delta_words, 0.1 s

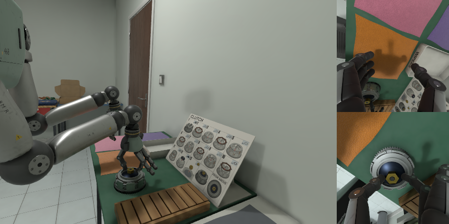R -132 382 664, 0 100 1, 97 0 -23, 37, tips 0 -28 145, 23 100 131, 0 27 146, -23 102 130. L -248 324 924, 19 98 9, 71 -20 68, 86, tips 0 52 145, 23 -50 146, 0 -51 146, -23 -51 147. Base. Camera 458, 1 19 98, 100 -7 0

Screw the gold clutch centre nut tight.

R right 0 ccw 25 open 1t500501500i500502498m500500500r500500500 L right 0 open 1t500501500i500500500m500500500r500500500 B500500500
